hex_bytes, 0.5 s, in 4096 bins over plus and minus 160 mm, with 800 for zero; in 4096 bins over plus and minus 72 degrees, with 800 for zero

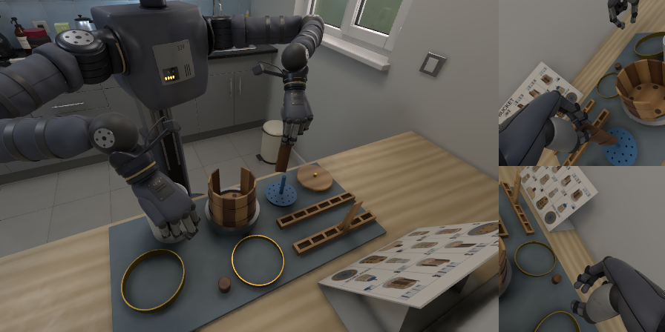R -123 429 280, 0 100 0, 82 0 -57, 18, tips 15 31 125, 24 63 126, 6 64 125, -10 40 66, -21 40 59. L 127 393 557, 1 100 -3, -7 3 100, 3, tips 15 -38 124, 24 -55 126, 7 -56 125, -10 -43 56, -22 -42 51. Base. Camera 1530, 3 67 74, 100 -5 0

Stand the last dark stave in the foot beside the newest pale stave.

800800800800800800D0B800800800800800800800800800800800800800800800DCC8A5A7680C8098E3FFF800800800800800800800800800800800800800800800800800800
